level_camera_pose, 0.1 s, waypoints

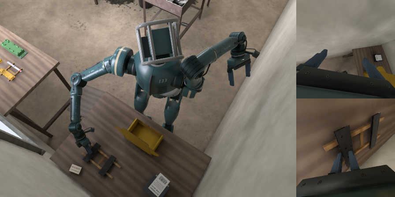R -425 1400 284, 25 81 -53, 69 -54 -49, 21. L 450 937 555, 24 76 -60, -83 -16 -53, 110. Base. Camera 2227, -2 90 43, 100 2 0
R394850321525581447569446451021 L612734389524576440417484447110 B500500500

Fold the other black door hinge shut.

R393851321524582448570448450032
